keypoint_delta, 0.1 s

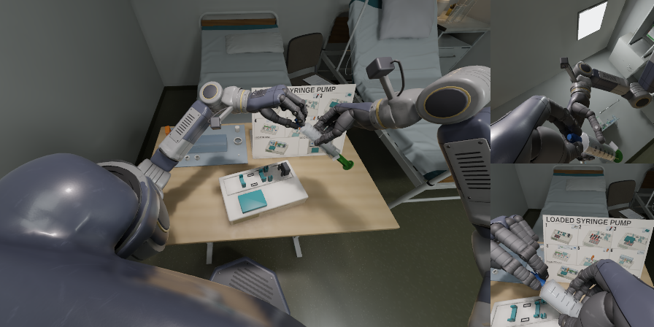R 191 326 324, -56 82 -7, 13 18 98, 25, tips 15 25 124, 20 65 125, 4 65 125, -12 64 121, -28 62 109. L 134 295 342, 81 52 -27, -50 85 15, 5, tips 16 -38 124, 24 -58 125, 6 -58 125, -10 -43 56, -22 -42 51. Base. Head 26 54. Camera 1495, 0 81 58, 100 0 0

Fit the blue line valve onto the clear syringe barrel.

R500499500501504515498498486t502527491i500486496m501492497r500497499 L500500500498505500503497499t500502500i500498500m501498500r500500500l501501500 B500500500
